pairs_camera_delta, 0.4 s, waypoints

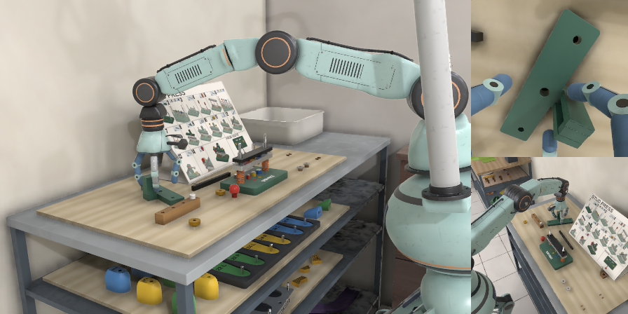R -215 70 1303, 3 97 25, -81 17 -56, 71, tips 0 -52 147, 26 15 147, -41 24 147. Base. Camera 441, -3 -97 -25

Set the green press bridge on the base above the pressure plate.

position x=-4 y=+5 z=+0 rotation rx=-0.3 ry=-0.5 rz=+0.2 grip=+1 thumb thumb_x=+0 thumb_y=+0 thumb_z=+0 index index_x=+0 index_y=+0 index_z=+0 middle middle_x=+0 middle_y=+0 middle_z=+0 | base forward=+0 left=+0 turn_left=+0.0
